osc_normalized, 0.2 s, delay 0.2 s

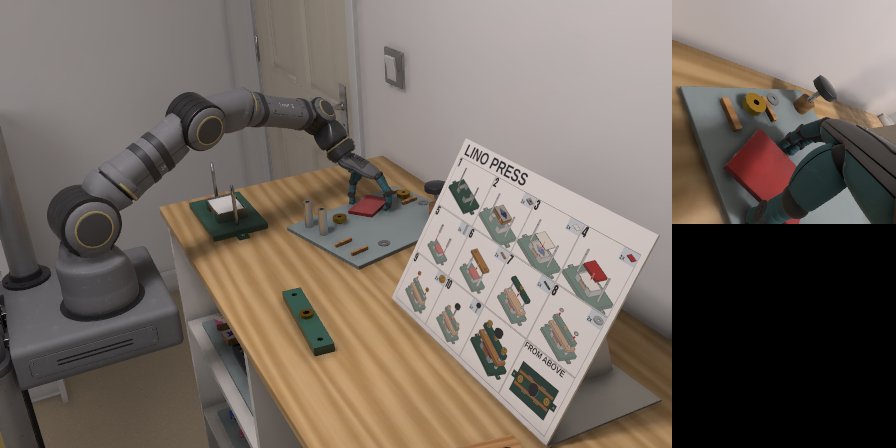R 644 90 969, 0 -1 -100, 60 -80 1, 70, tips 13 -2 104, 20 80 105, 6 81 105. Base. Camera -3 -1289 1652, 34 83 -43, 91 -41 -7

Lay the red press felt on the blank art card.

[0.000, 0.000, 0.000, 0.000, 0.000, 0.000, -0.53, 0.001, 0.031, 0.000, 0.000, -0.032, 0.000, 0.000, -0.032, 0.000, 0.000, 0.000, 0.000]
